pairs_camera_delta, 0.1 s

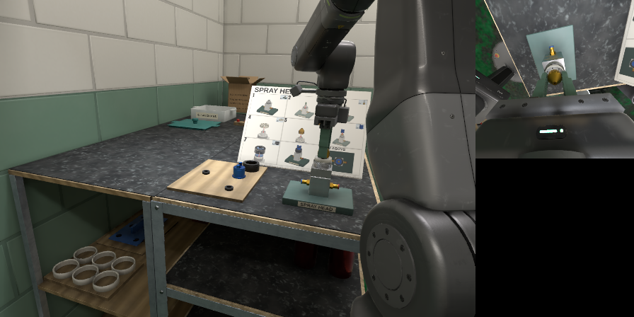R 217 -18 735, -3 95 30, 42 -26 87, 27. Base. Camera 1237, 3 -95 -30

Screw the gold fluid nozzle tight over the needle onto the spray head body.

position x=+1 y=+0 z=-1 rotation rx=-1.0 ry=+28.6 rz=+8.9 grip=-27 | base forward=+0 left=+0 turn_left=+0.0
